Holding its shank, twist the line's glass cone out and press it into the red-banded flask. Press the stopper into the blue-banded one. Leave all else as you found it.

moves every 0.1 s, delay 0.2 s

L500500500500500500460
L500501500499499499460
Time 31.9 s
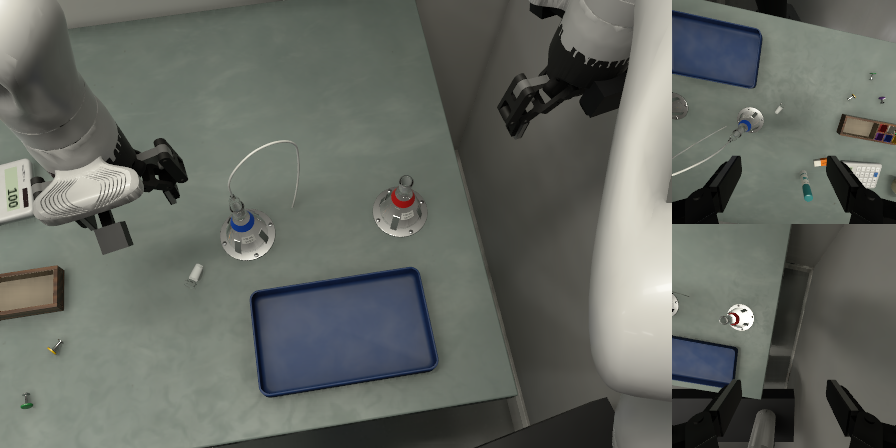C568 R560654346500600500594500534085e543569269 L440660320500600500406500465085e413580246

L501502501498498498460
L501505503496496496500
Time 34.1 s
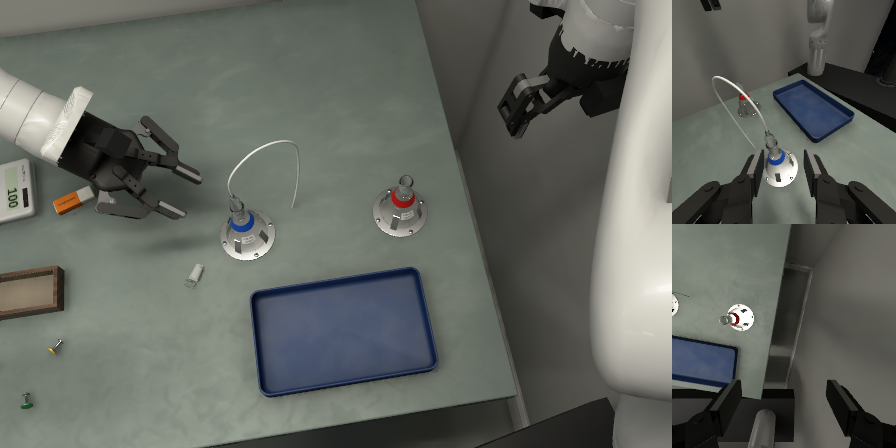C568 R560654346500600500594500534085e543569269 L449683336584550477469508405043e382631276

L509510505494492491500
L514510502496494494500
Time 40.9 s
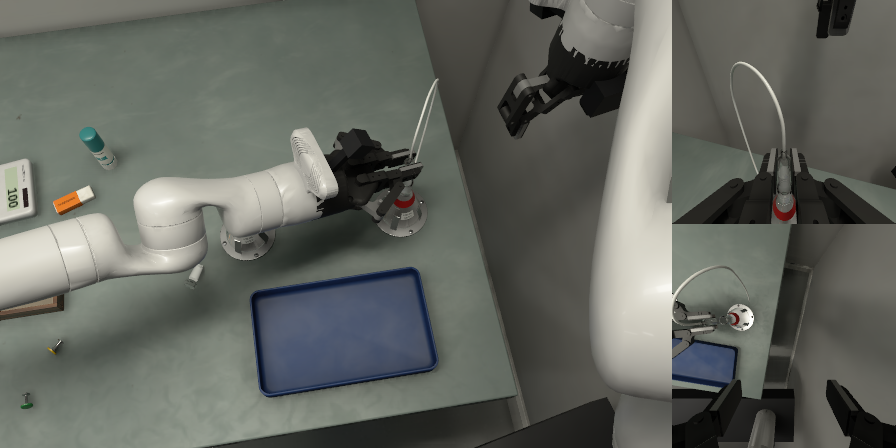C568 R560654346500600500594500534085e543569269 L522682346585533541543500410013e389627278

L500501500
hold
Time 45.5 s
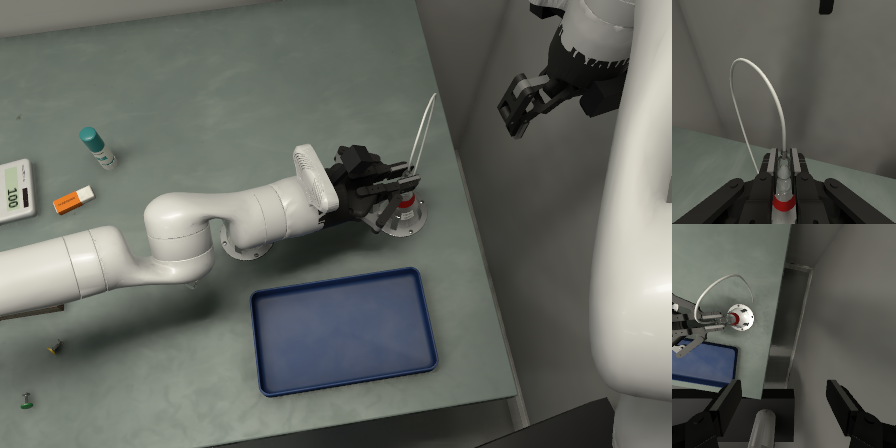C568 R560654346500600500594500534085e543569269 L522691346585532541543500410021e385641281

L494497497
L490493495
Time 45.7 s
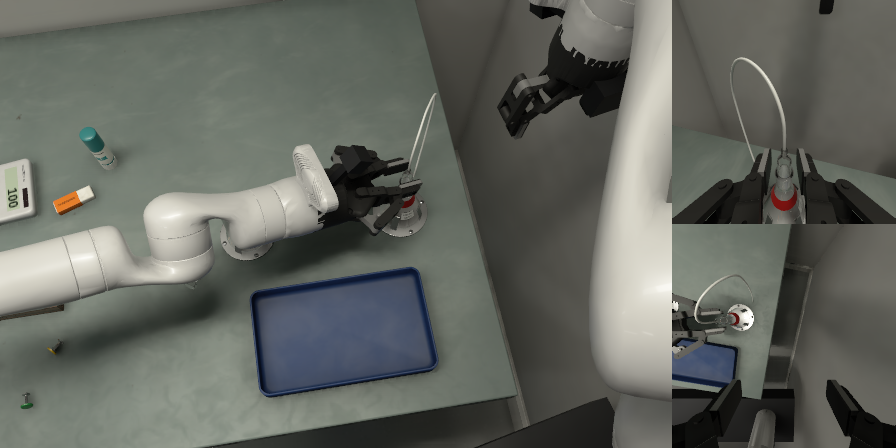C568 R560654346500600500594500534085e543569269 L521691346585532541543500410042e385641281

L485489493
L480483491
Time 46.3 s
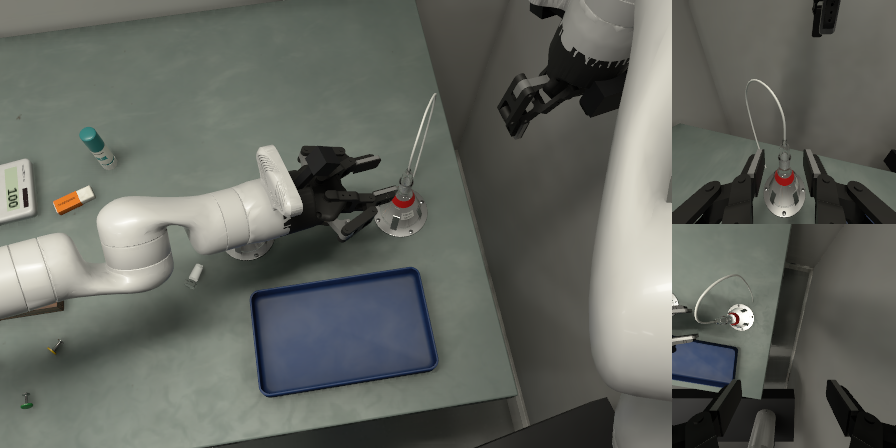C568 R560654346500600500594500534085e543569269 L510680340585532541543500410042e376628273

L492489497e500479489
L497496498
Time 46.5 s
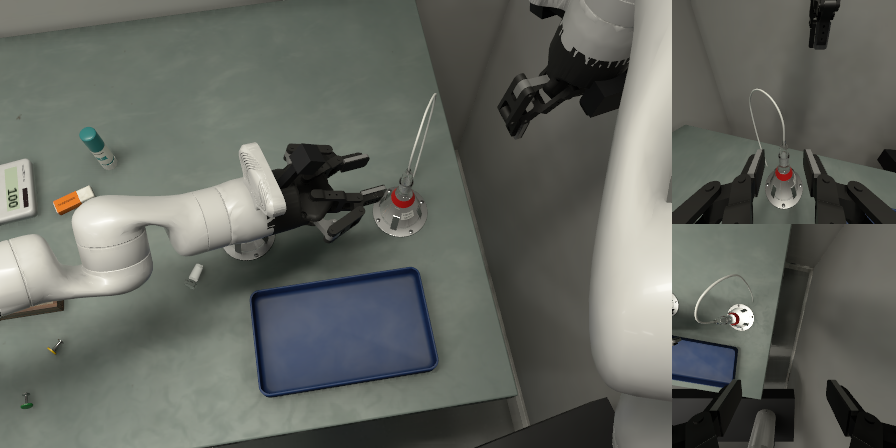C568 R560654346500600500594500534085e543569269 L506676339585532541543500410042e375621269

hold
hold
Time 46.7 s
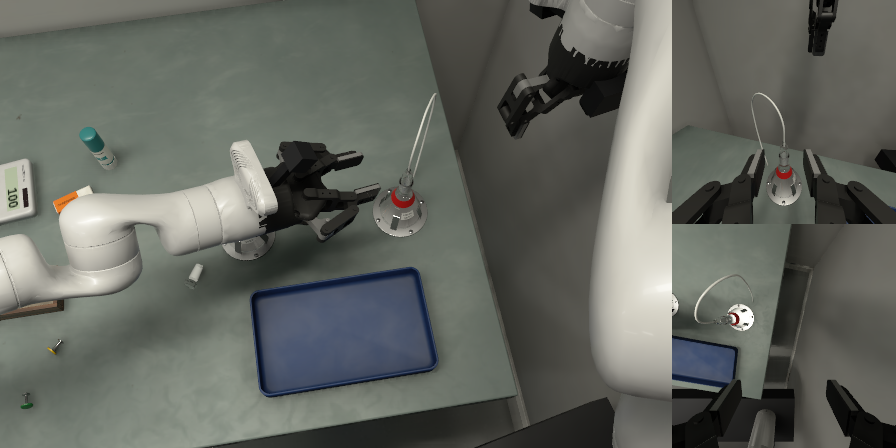C568 R560654346500600500594500534085e543569269 L505675338585532541543500410042e375619268

hold
L499500499501501501500
L496500498502504503500
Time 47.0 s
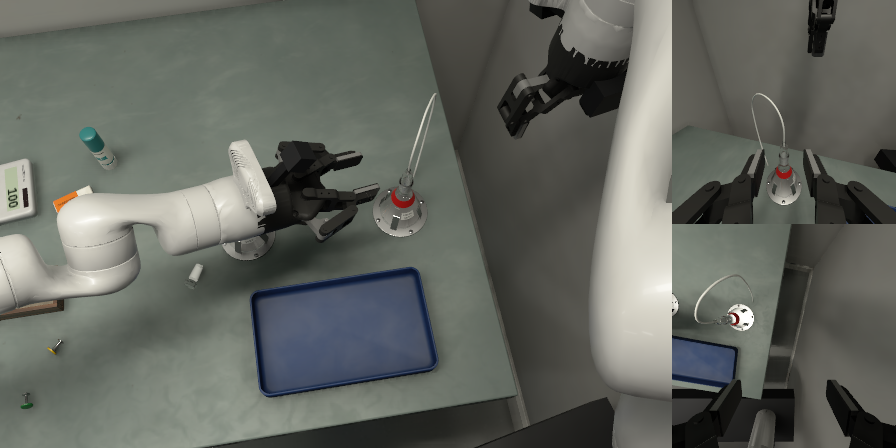C568 R560654346500600500594500534085e543569269 L505675338585532541543500410042e375619268

L492500497504507505500
L489499496506510506500
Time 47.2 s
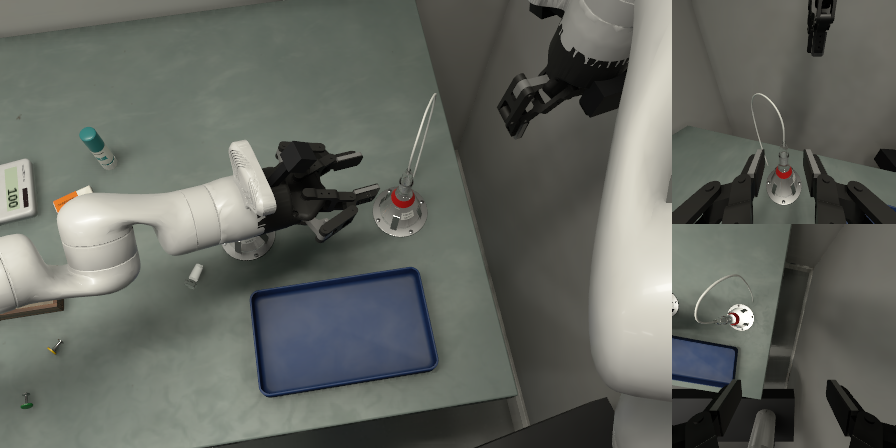C568 R560654346500600500594500534085e543569269 L505675338586533540542501409042e377615266

L486501494507513508500
L485500493508514509500
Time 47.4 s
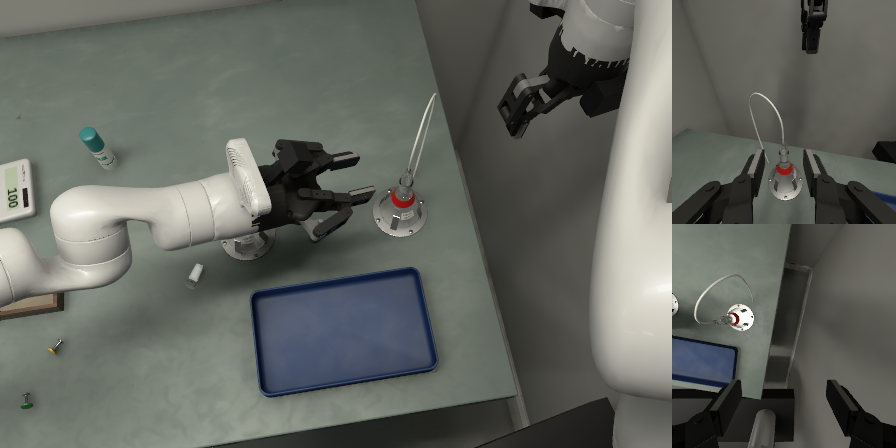C568 R560654346500600500594500534085e543569269 L503675337587535536536506407042e381608264

L484501493508515510500
L485502493508515510500
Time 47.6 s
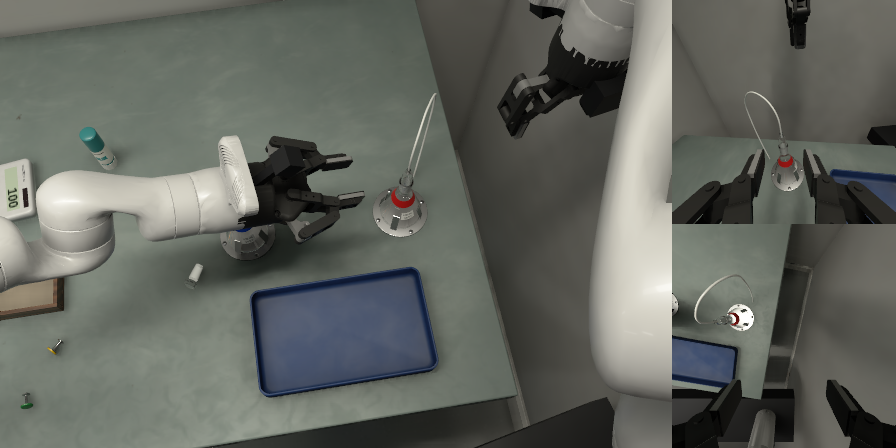C568 R560654346500600500594500534085e543569269 L500675336588538529526514404042e384604262

L485501493508515510500
L484501493508515510500
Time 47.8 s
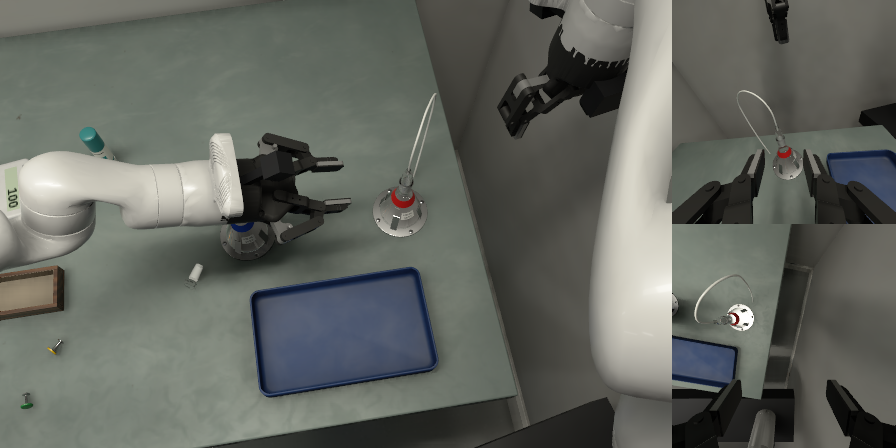C568 R560654346500600500594500534085e543569269 L496675334587543522514522403042e387601261

L484500493508515510500
L484501493508515510500
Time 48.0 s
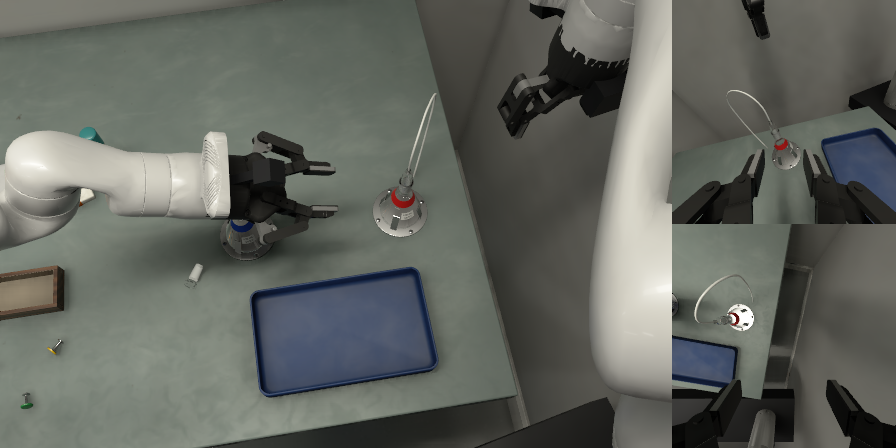C568 R560654346500600500594500534085e543569269 L492675333586548516501529404042e389599260

L484501494508514510500
L485501494508514510500
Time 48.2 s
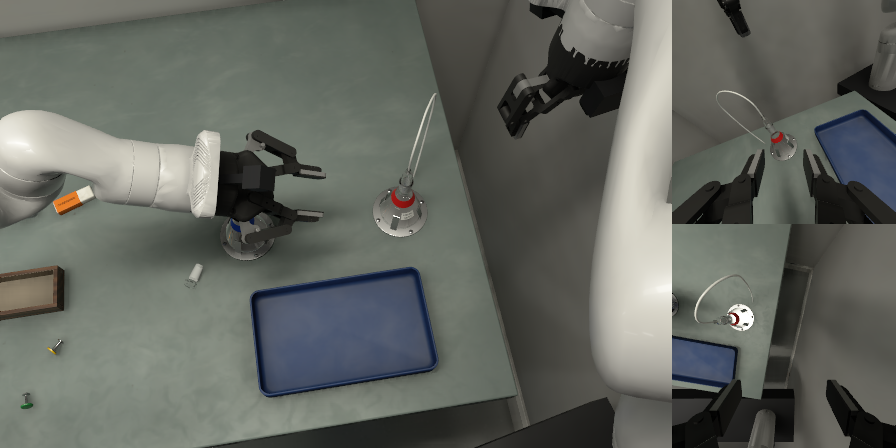C568 R560654346500600500594500534085e543569269 L488675331583555508485535408042e390598260

L485500493509515510500
L484501494509515510500
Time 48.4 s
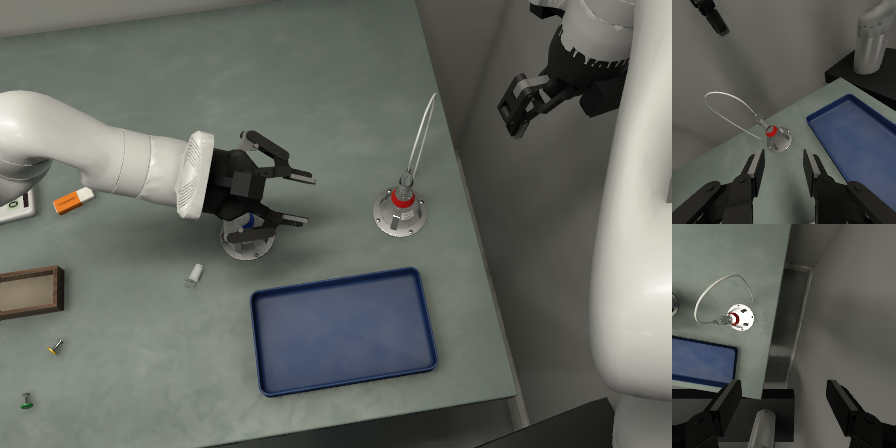C568 R560654346500600500594500534085e543569269 L485675330580560504476539411042e392597260

L484501494508515510500
L485501493508515510500
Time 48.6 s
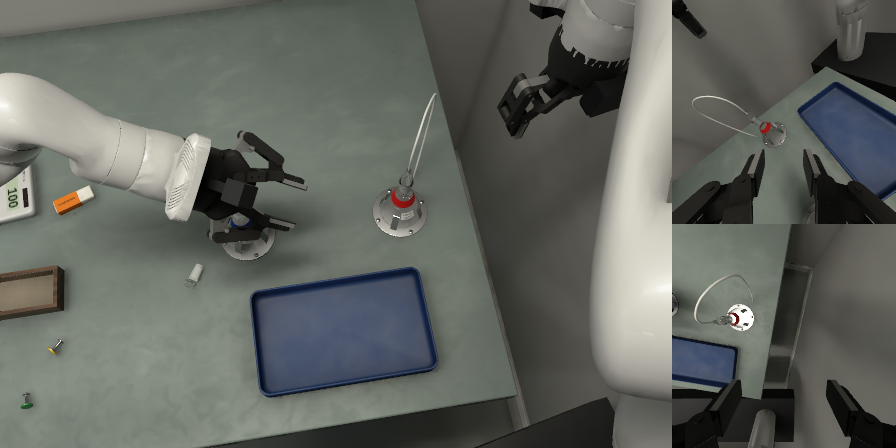C568 R560654346500600500594500534085e543569269 L481675328576566500463543417042e393596259

L485500494508515510500
L484501494508515510500
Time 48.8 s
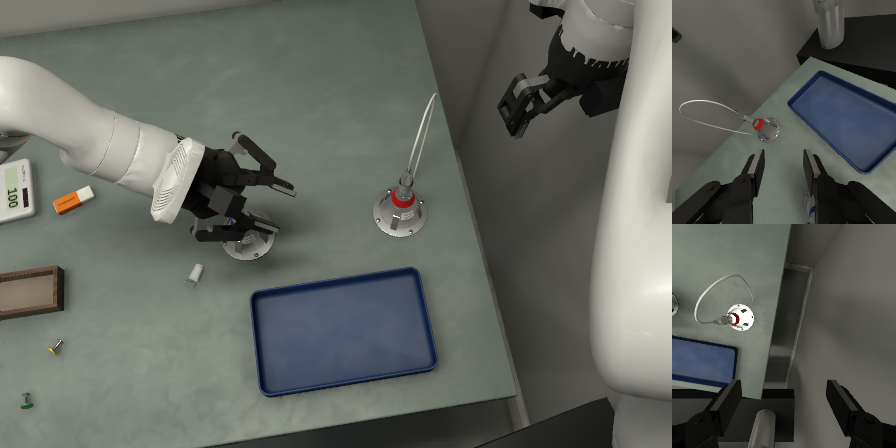C568 R560654346500600500594500534085e543569269 L478676327570571496451544425042e395596259

L484501493508515509500
L484501494508514509500
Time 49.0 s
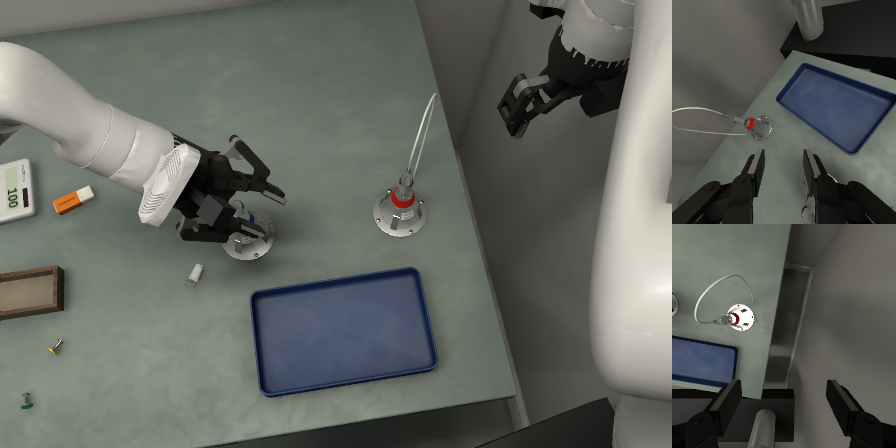C568 R560654346500600500594500534085e543569269 L474676325564576493440545434042e397595259

L484501494508514510500
L485500493508515510500
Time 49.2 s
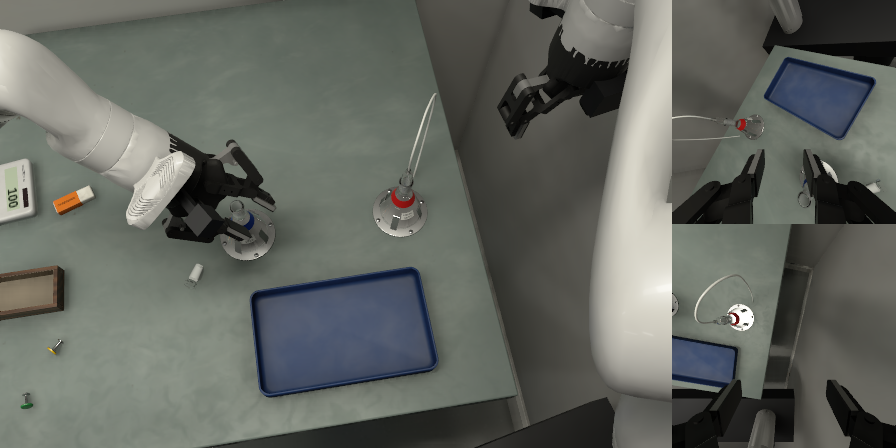C568 R560654346500600500594500534085e543569269 L470676324558581491430544444042e398594258

L484500494508515510500e512490493
L484502494508514510500
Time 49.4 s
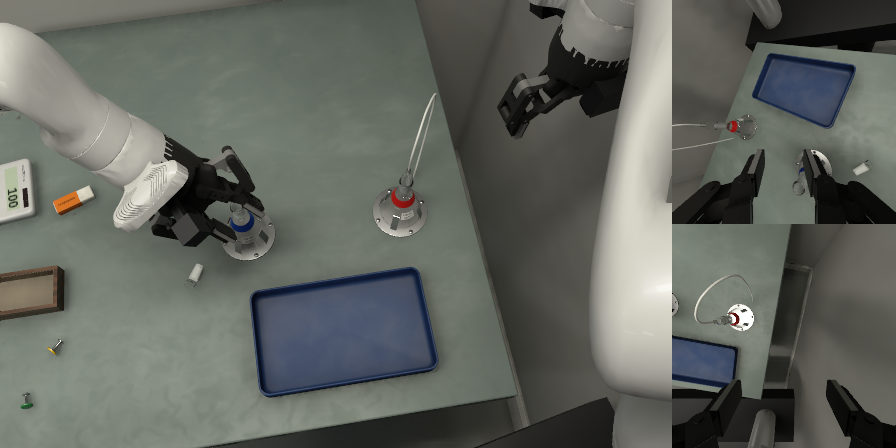C568 R560654346500600500594500534085e543569269 L466676322549587491419541458042e399592257

L484505494508514510500
L483511494508514510500
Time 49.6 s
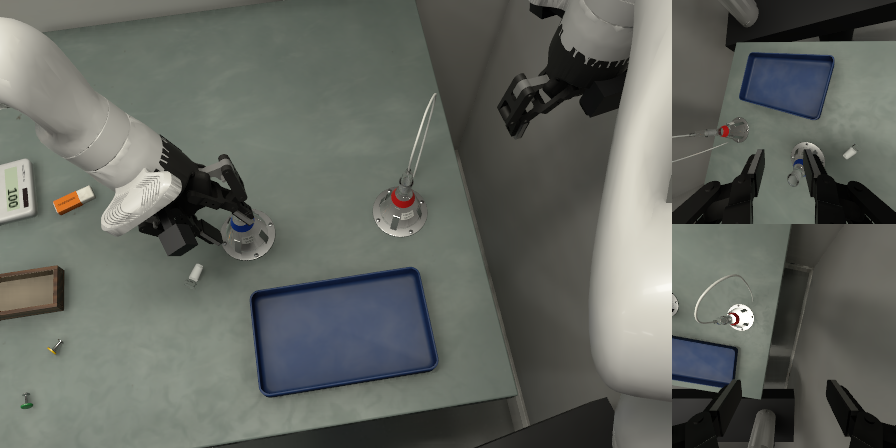C568 R560654346500600500594500534085e543569269 L463676321543590491414538467042e402589255

L484518494508514510500
L484524494509514510500
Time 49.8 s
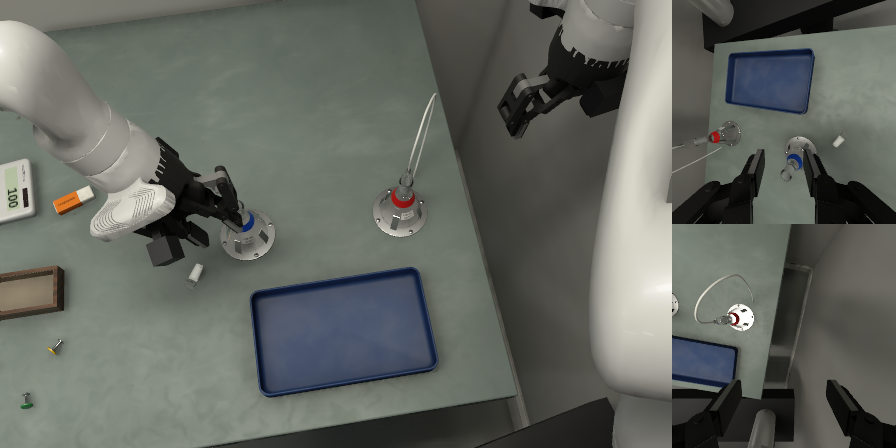C568 R560654346500600500594500534085e543569269 L458679319534594493407532482042e403588253

L483528495509514510500
L482529494508514510500
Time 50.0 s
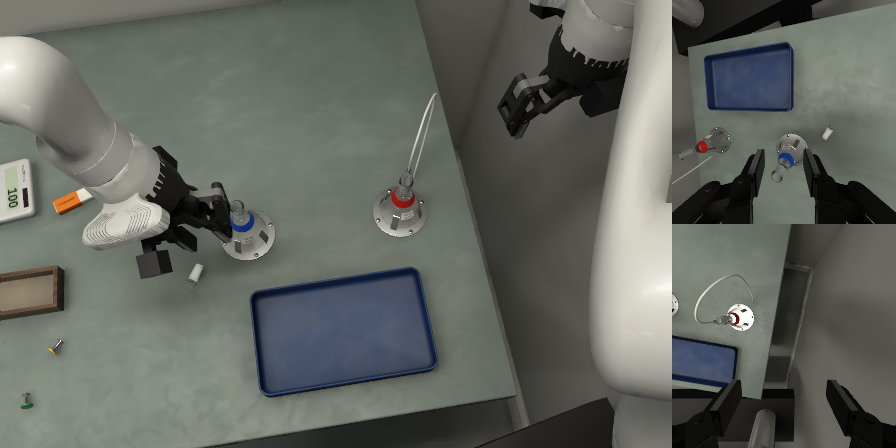C568 R560654346500600500594500534085e543569269 L455684318526596496404526495042e403586252

L483529494508514510500
L484530494509514510500
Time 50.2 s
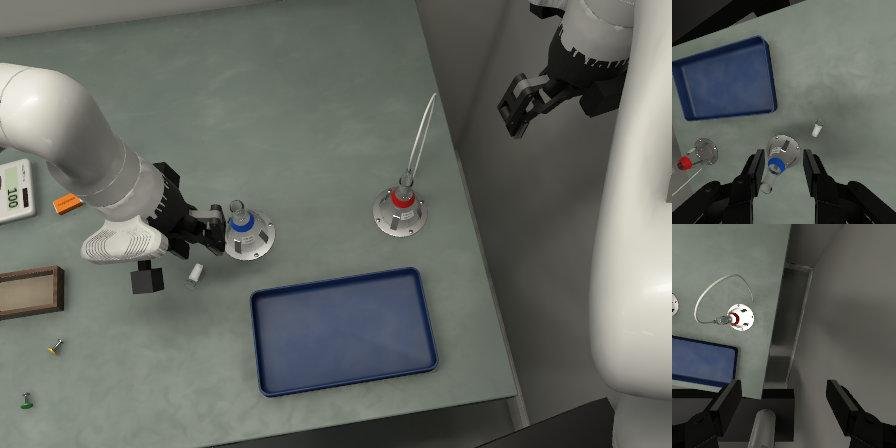C568 R560654346500600500594500534085e543569269 L452689317521598499402521504042e404585251

L485527495508512509500e500497496
L487523496507510508500e496500499
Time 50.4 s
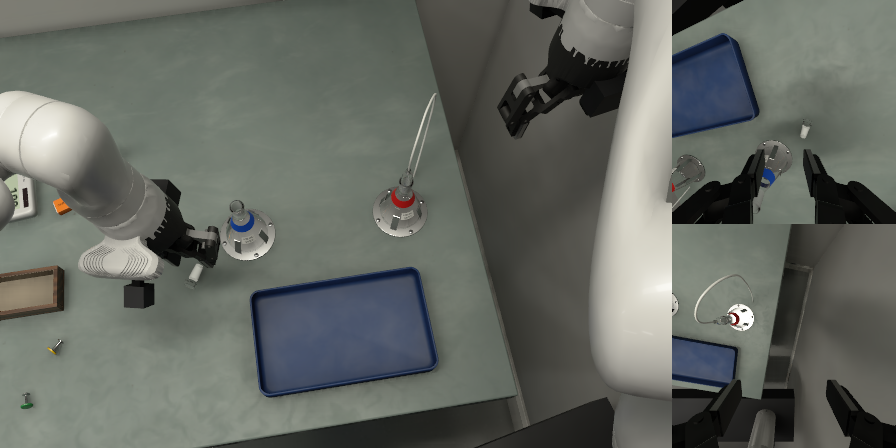C568 R560654346500600500594500534085e543569269 L447697316512599505402511519042e404584250

L490517497505508505500e498500499
L495510497503505503500e501499499
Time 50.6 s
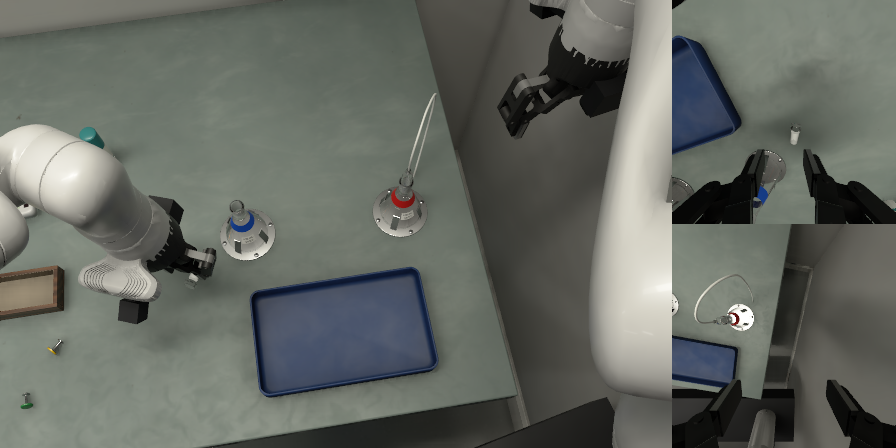C568 R560654346500600500594500534085e543569269 L444703315506599509404503527042e403584249

L497504499502502502500
hold
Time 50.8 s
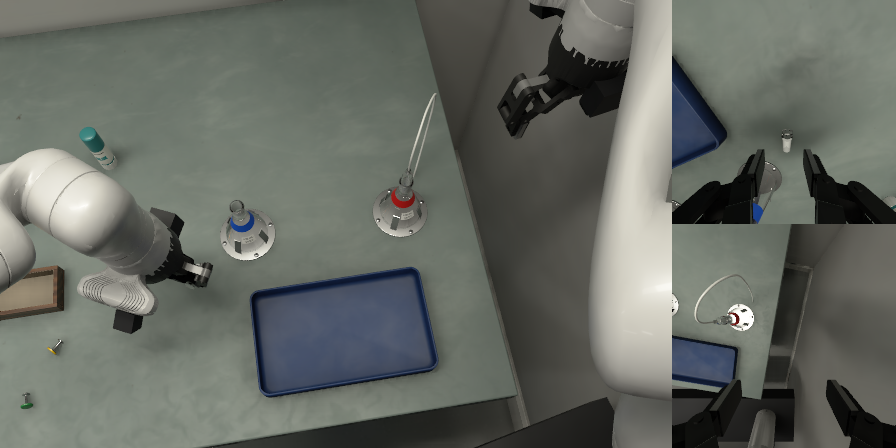C568 R560654346500600500594500534085e543569269 L443705314505599511405501531042e403584249

hold
hold
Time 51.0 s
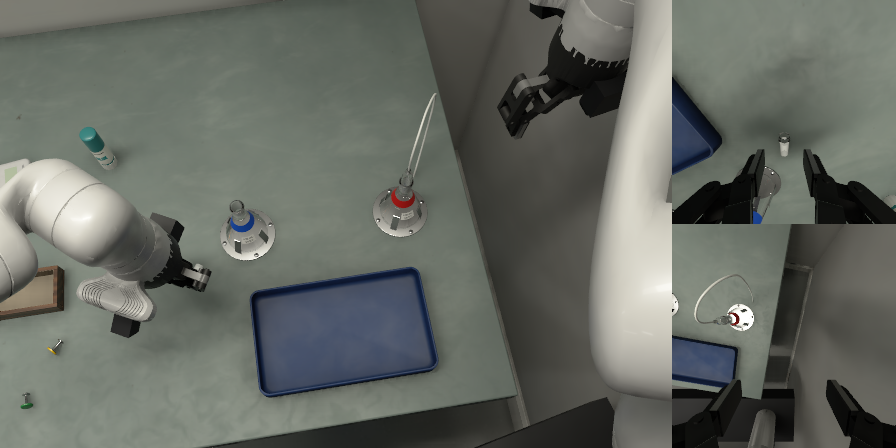C568 R560654346500600500594500534085e543569269 L443706314504599512405500532042e403584249

hold
L500502500
L500506500
L500512500
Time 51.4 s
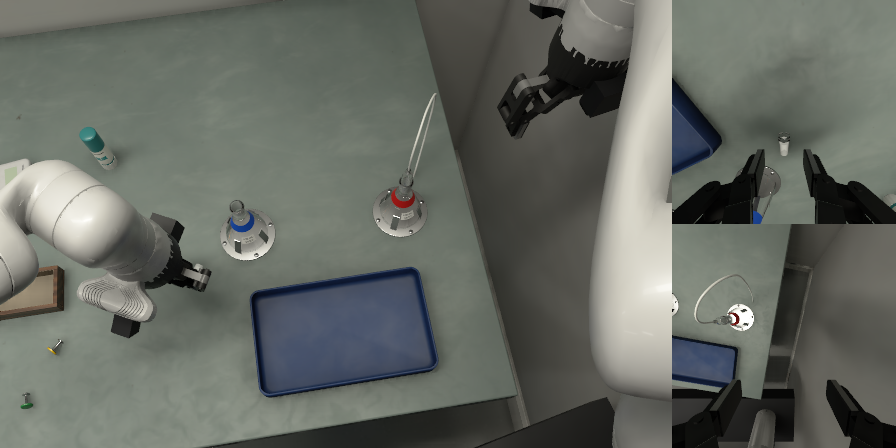C568 R560654346500600500594500534085e543569269 L443706314504599512405500532042e403584249

L500516500
L500518500
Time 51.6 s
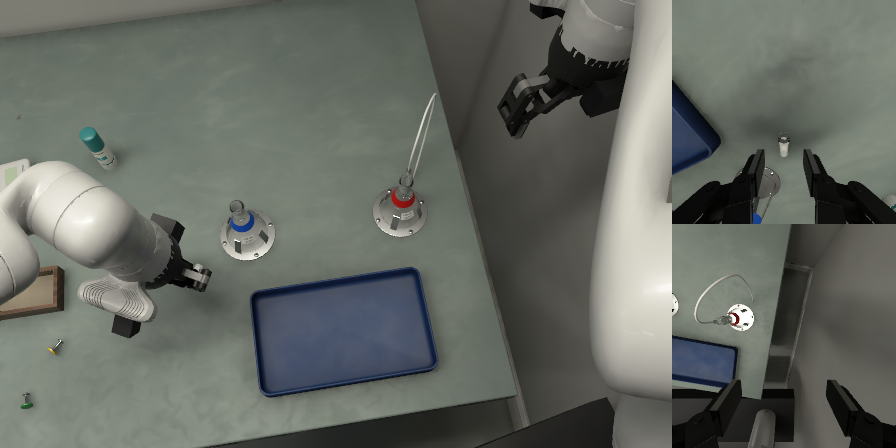C568 R560654346500600500594500534085e543569269 L442707314504599512405500532042e404585250

L500518500
L499515500
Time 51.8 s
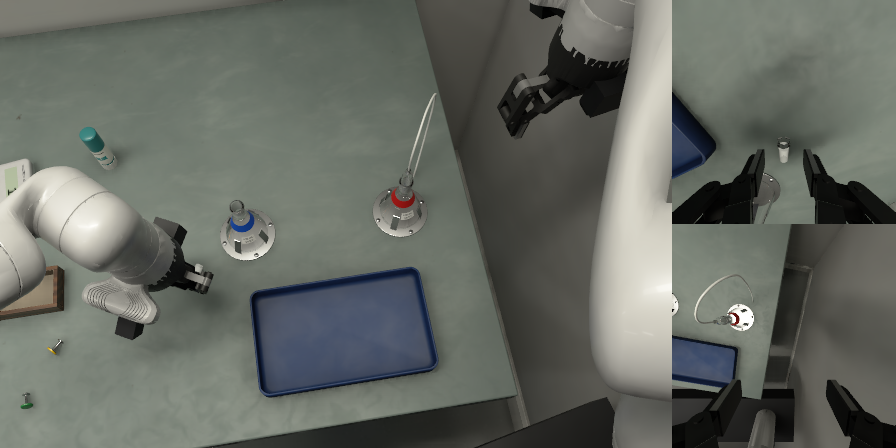C568 R560654346500600500594500534085e543569269 L443711314504599512405500532042e404587252

L500512500
L500507500
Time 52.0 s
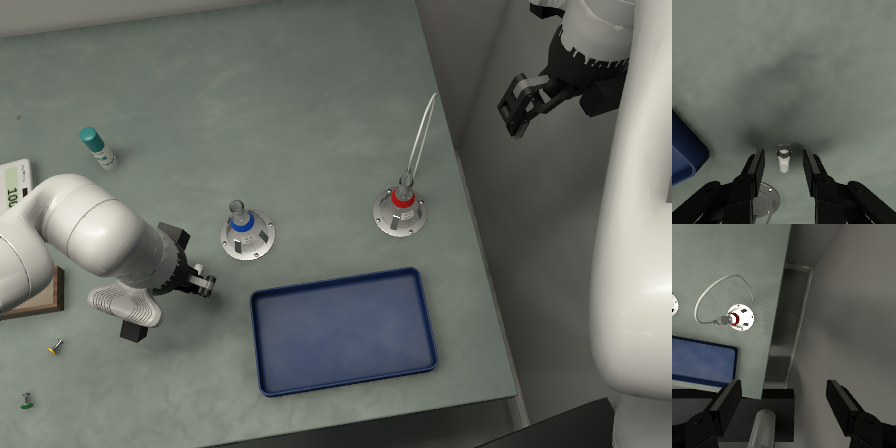C568 R560654346500600500594500534085e543569269 L442716314504599512405500532042e404588254

L500503500
hold
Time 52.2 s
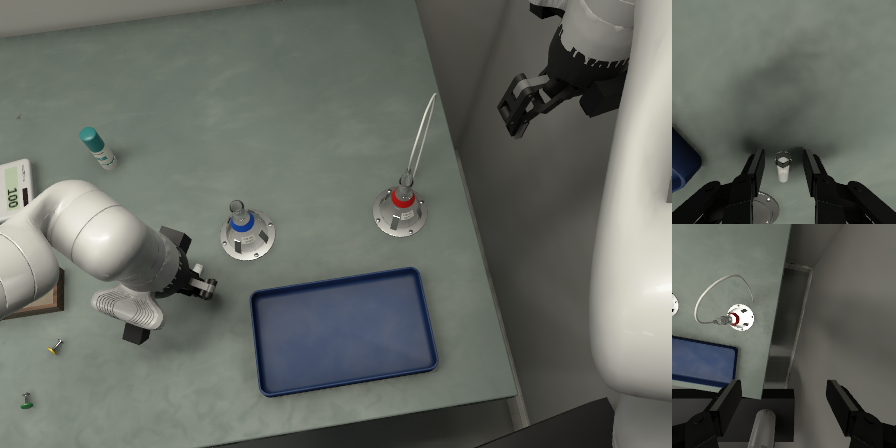C568 R560654346500600500594500534085e543569269 L442717314504599511405500532042e404589255

hold
L500500500500500500460
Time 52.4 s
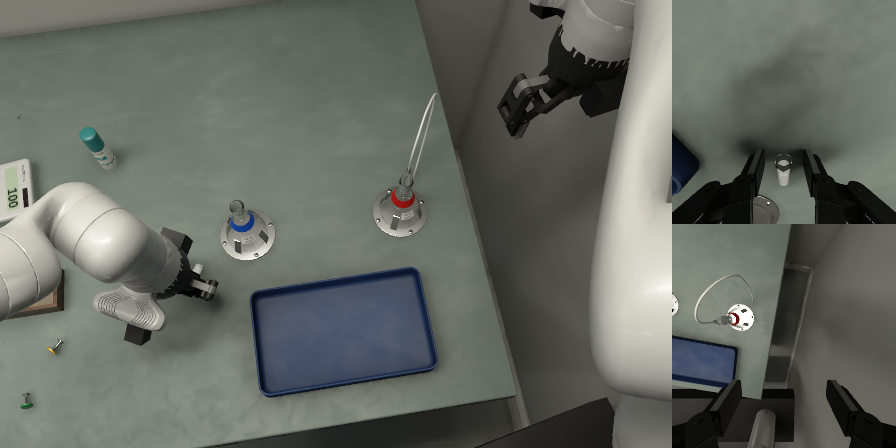C568 R560654346500600500594500534085e543569269 L442718314504599512405500532042e404589255

L500500500500500500460
L500500501500500500460
hold
L500500500500500500460
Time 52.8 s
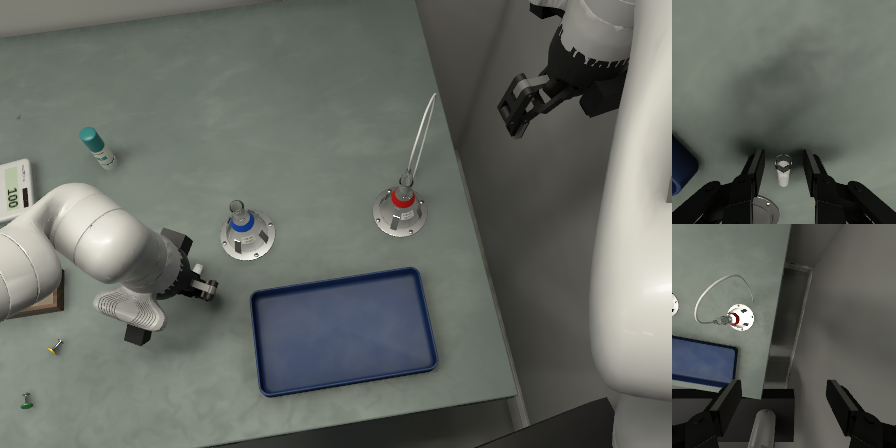C568 R560654346500600500594500534085e543569269 L442718314504599512405500532042e404589255

hold
hold
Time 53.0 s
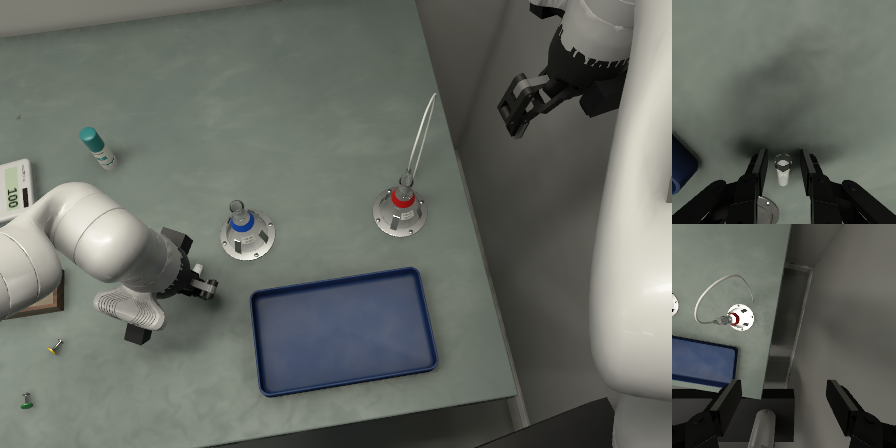C568 R560654346500600500594500534085e543569269 L442718314504599512405500532022e404589255

hold
hold
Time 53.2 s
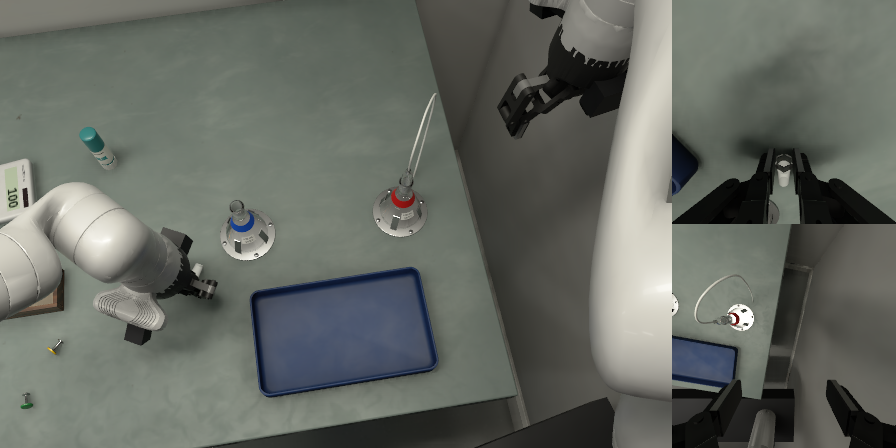C568 R560654346500600500594500534085e543569269 L442718314504599512405500532018e404589255

hold
L500497500
L500494500
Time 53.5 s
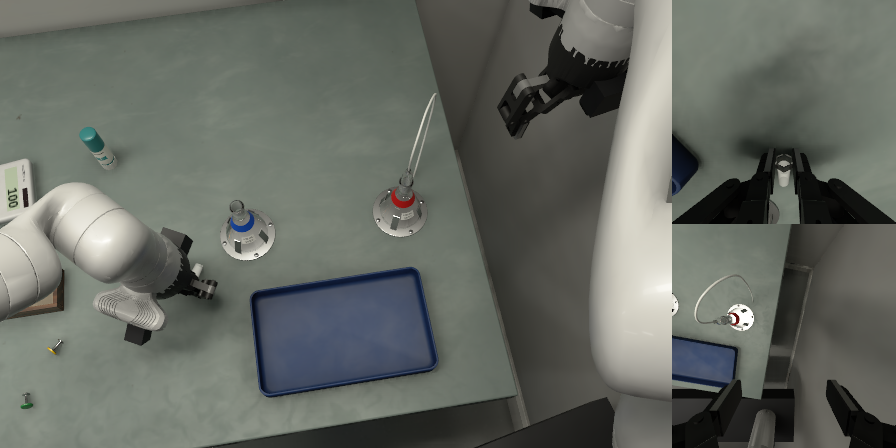C568 R560654346500600500594500534085e543569269 L442718314504599512405500532018e404589255

L501488502499498499500
L502485502497496498500
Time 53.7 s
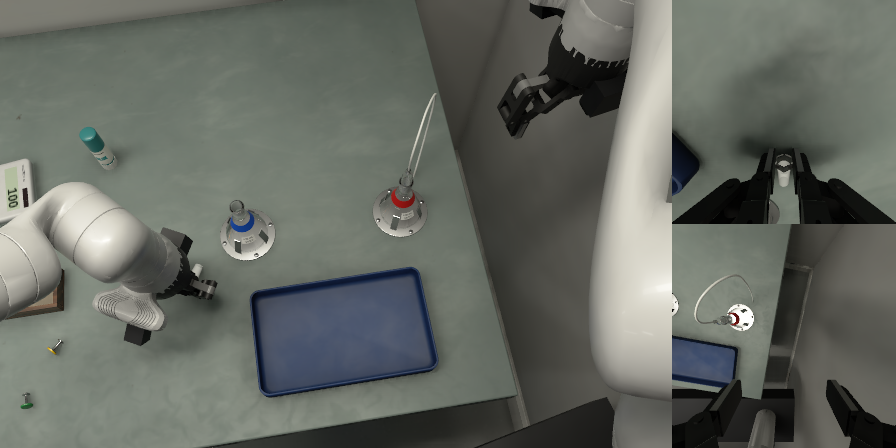C568 R560654346500600500594500534085e543569269 L442717314504599512405500532018e404588254

L503482503494494496500
L503481504491491494500
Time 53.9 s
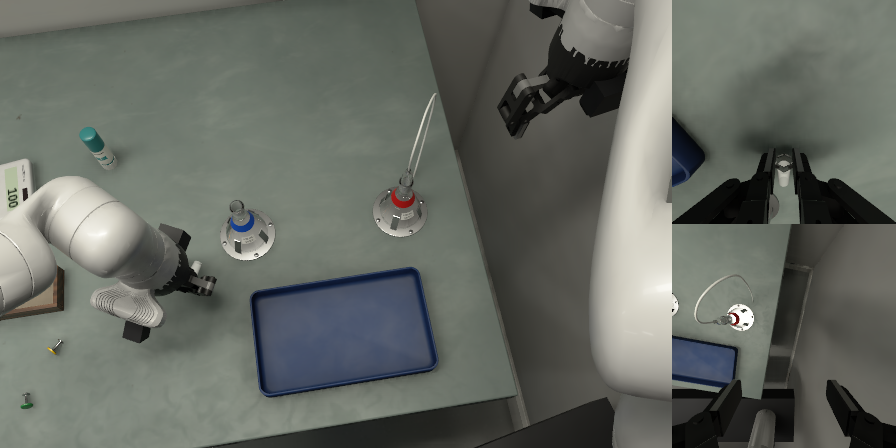C568 R560654346500600500594500534085e543569269 L443713315505599510404502529018e403588254

L504481505489489492500
L506482505488488491500
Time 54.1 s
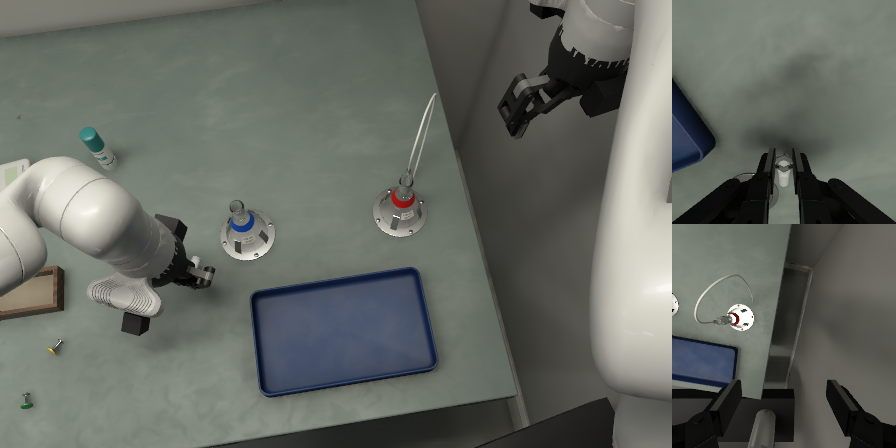C568 R560654346500600500594500534085e543569269 L444708316510599503402509520018e401589254

L506483505488488491500
L506482506488488492500
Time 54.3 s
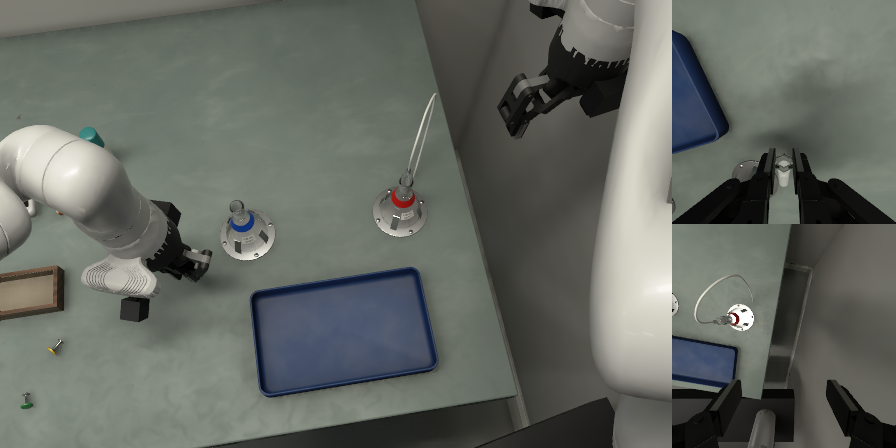C568 R560654346500600500594500534085e543569269 L445704317515599497402515512018e399592257

L505482506488488492500
L506483506488488491500
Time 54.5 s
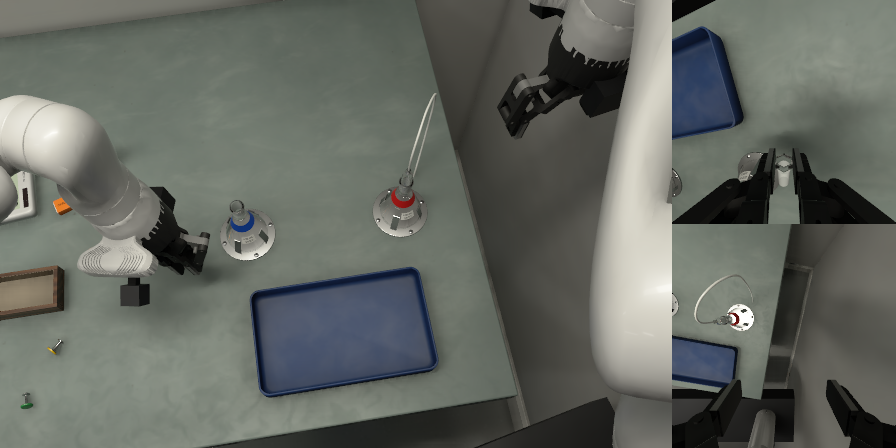C568 R560654346500600500594500534085e543569269 L446700318521597490402522501018e397595259

L505483506488487491500
L506482506488487491500
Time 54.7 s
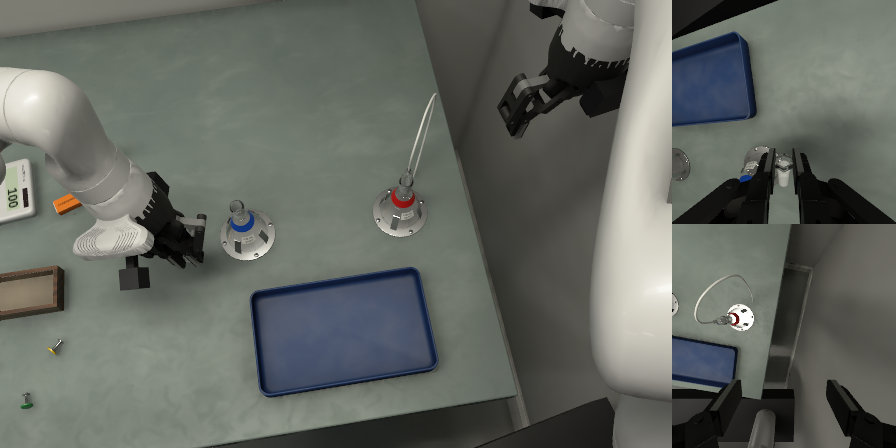C568 R560654346500600500594500534085e543569269 L447696319529595484404528490018e396598262

L506482505488488491500
L506482506489488491500
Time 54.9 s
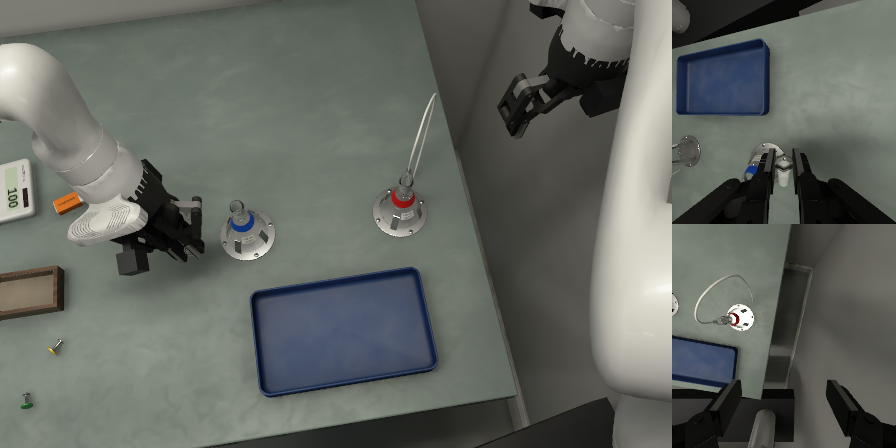C568 R560654346500600500594500534085e543569269 L448692321537591480408532478018e394602264

L506482506488488491500
L506482506488488491500
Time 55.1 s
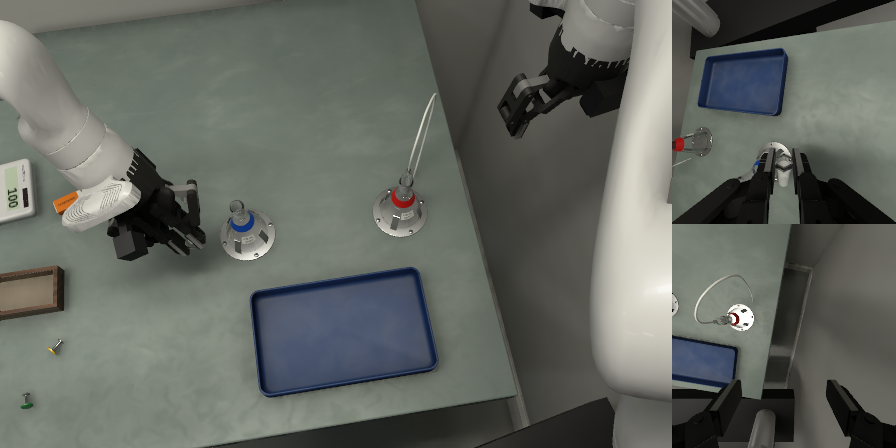C568 R560654346500600500594500534085e543569269 L450688322544586476413536467018e393605267

L506486506488488492500
L506489506488487492500
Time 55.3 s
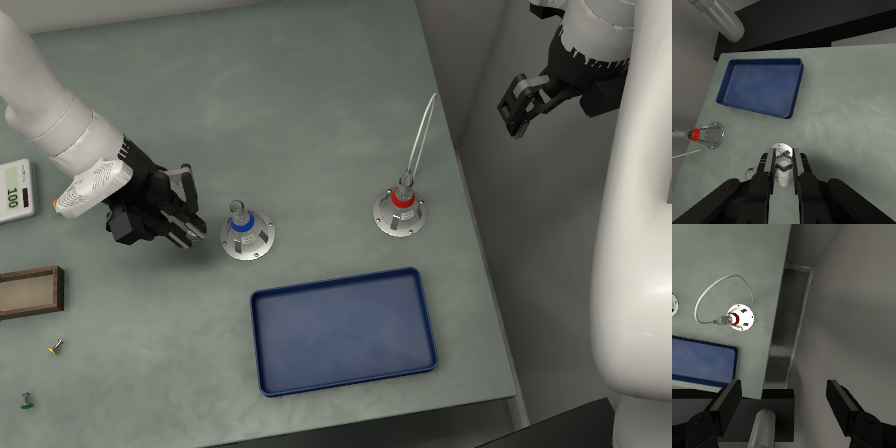C568 R560654346500600500594500534085e543569269 L451682323554580472420538453018e392609269

L506493506488487491500
L505496507489487491500
